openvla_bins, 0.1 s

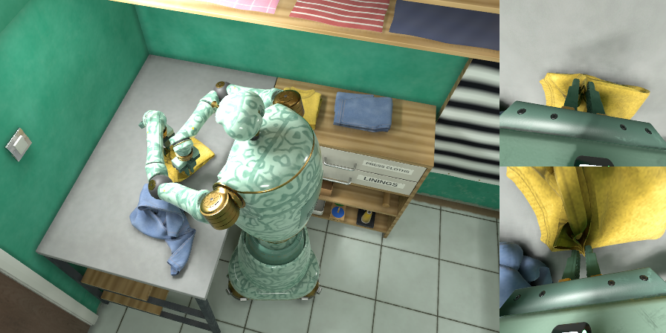R -255 20 1732, 2 54 84, 68 -62 38, 12. L -369 -71 1796, 3 53 84, 67 -64 38, 15. Base. Camera 1501, -2 -54 -84

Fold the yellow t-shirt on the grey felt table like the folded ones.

128 128 128 128 128 128 28 128 128 128 128 128 128 31 128 128 128
